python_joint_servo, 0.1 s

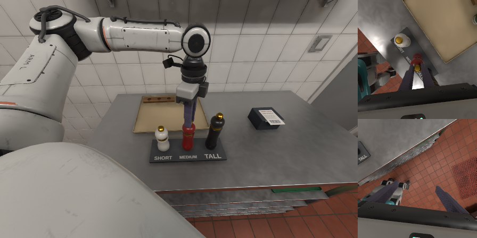R joints -21 126 41 98 -54 98 -150, 396 -351 324, 0 0 -100, 0 -100 0, 128. L joints 117 47 -106 109 108 -88 -20, 424 207 188, 0 0 -100, 98 20 0, 24. Torso joints 389. Base. Head 36 43. Camera 137 48 503, 59 43 -68, 59 -81 0
right.servo_j([-0.364, 2.196, 0.715, 1.714, -0.951, 1.718, -2.616])
right.gripper.move(0.128)
left.servo_j([2.042, 0.821, -1.856, 1.900, 1.893, -1.533, -0.345])
left.gripper.move(0.024)
torso.move(0.389)
base.move(0.000, 0.000, 0.000)
head.move(0.625, 0.752)

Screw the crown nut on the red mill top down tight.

right.servo_j([-0.365, 2.194, 0.714, 1.718, -0.953, 1.715, -2.615])
left.servo_j([2.008, 0.827, -1.821, 1.899, 1.874, -1.550, -0.785])
left.gripper.move(0.018)
torso.move(0.390)
